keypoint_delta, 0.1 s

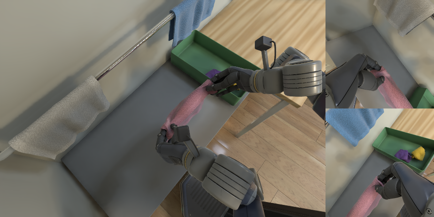R 137 493 285, -81 57 -13, 20 48 85, 0, tips 15 42 123, 21 55 125, 4 55 125, -12 51 122, -28 52 109. L 13 493 150, 6 58 81, 83 -49 28, 0, tips 16 -42 123, 22 -57 125, 4 -55 124, -12 -52 122, -28 -53 109. Camera 775, -2 92 40, 100 3 0

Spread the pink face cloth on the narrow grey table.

R500500500t502513495i499491497m500498499r500501500l500500500 L500500500504498501496502499t501490495i499509497m500503499r500500500l500500500
